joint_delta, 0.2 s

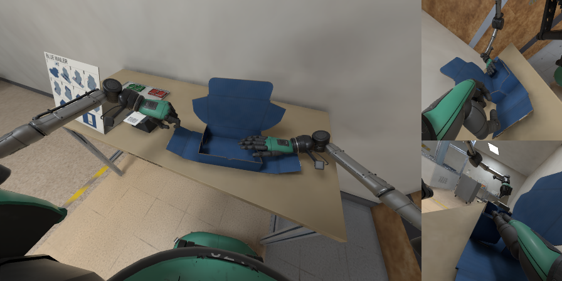R joints 41 42 -49 76 121 -67 -82, 461 -115 805, -13 47 -87, 10 88 46, 30, tips 56 104 74, 27 144 96, 4 153 102, -17 145 98, -39 123 85. L joints 48 66 -48 93 124 -66 -88, 482 237 915, 19 -29 -94, 4 96 -29, 10, tips 18 -29 107, 18 -66 108, 6 -43 74, -10 -40 66, -21 -39 60. Torso joints 262. Base. Head 10 45. Camera 123 15 1310, 62 12 -77, 17 -98 -2

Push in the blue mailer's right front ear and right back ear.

R500492494483496496497502t501498503i500500500m500500500r499500500l499498502 L515479514381564364475499t500500500m500500499r500500499l500500500 B500500500
